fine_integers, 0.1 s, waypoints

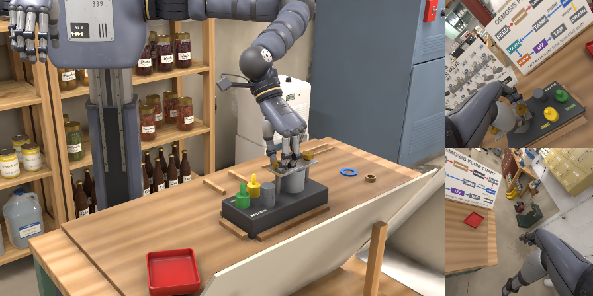R 506 -4 1224, 0 0 -100, 100 0 0, 96, tips 15 -12 123, 21 106 124, 4 106 125, -13 107 122, -28 104 102. L 517 458 978, 0 0 -100, -83 -57 0, 17, tips 14 -30 124, 25 -63 125, 6 -62 125, -10 -42 56, -22 -42 51. Base. Camera 1510 294 1445, -92 4 -40, 4 100 0
50604,-432,122427,22215,22211,-24,9600,1497,-1205,12306,2111,10565,12424,396,10633,12532,-1253,10669,12162,-2815,10436,10222,51689,45777,97837,27746,-14626,-8,1715,1405,-3039,12405,2460,-6281,12512,575,-6229,12493,-1025,-4172,5621,-2190,-4176,5122,0,0,0

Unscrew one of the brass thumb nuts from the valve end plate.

50688,-458,122440,22224,22217,-15,9600,1492,-1201,12307,2112,10562,12425,393,10631,12533,-1256,10666,12164,-2816,10434,10224,51911,45742,97916,31319,-2071,-66,287,1854,-4989,11735,2263,-5311,12180,552,-5368,12131,-1023,-4342,5559,-2152,-4181,5095,-9,0,1
